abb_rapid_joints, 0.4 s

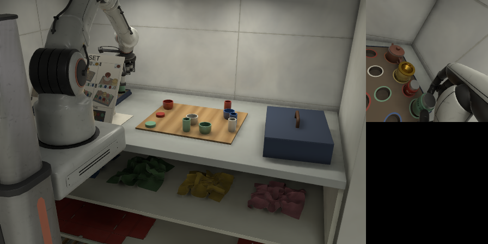R joints -16 51 76 36 25 -66, 782 293 63, 3 2 -100, 76 64 4, 23, tips 24 35 155, 24 95 156, 9 64 90, -14 60 80, -31 60 72. Torso joints 572. Base. Camera -620 -633 580, 84 36 -40, 39 -92 0
MoveAbsJ [-16.4,50.9,75.9,36.2,25.4,-65.9], vmax, fine, tool0;
g_MoveTo 22.6;
Set_thumb [23.5,35.2,154.7];
Set_index [24.1,94.6,156.1];
Set_middle [8.8,63.5,89.6];
Set_ring [-14.5,59.8,79.6];
Set_little [-31.2,59.8,72.2];
Set_torso [571.9];
Set_base [0.0,0.0,0.0];

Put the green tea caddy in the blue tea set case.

MoveAbsJ [-16.4,52.1,75.2,37.2,24.9,-66.6], vmax, fine, tool0;
g_MoveTo 7.9;
Set_thumb [23.6,40.2,152.9];
Set_index [25.1,88.6,154.1];
Set_middle [8.8,64.5,88.6];
Set_ring [-14.5,61.8,78.6];
Set_little [-30.5,59.8,72.0];
Set_base [-0.2,0.2,0.0];
